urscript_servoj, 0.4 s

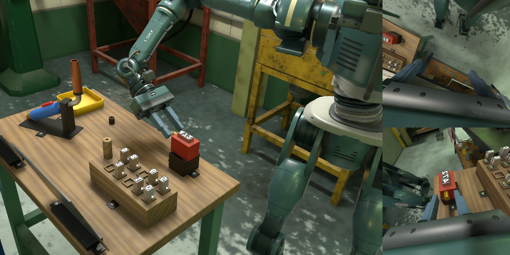R joints 55 99 -95 92 -16 67 -123, 300 -420 92, 22 84 -50, 97 -26 0, 36. L joints 118 9 -77 103 -59 99 -80, 287 -34 368, 0 0 -100, 0 100 0, 110. Torso joints 374. Base. Camera 1014 -17 630, -76 -37 -54, -48 88 6
servoj([0.9674, 1.7277, -1.6529, 1.6064, -0.2828, 1.1764, -2.1464]) # right
rq_move(171) # right
servoj([2.0623, 0.1602, -1.3446, 1.8030, -1.0213, 1.7270, -1.3968]) # left
rq_move(0) # left
set_torso([0.374])
set_base([0.000, 0.000, 0.0000])

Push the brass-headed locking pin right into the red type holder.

servoj([0.9888, 1.8126, -1.5635, 1.5388, -0.3083, 1.3534, -2.0829]) # right
set_base([0.000, 0.000, -0.0005])
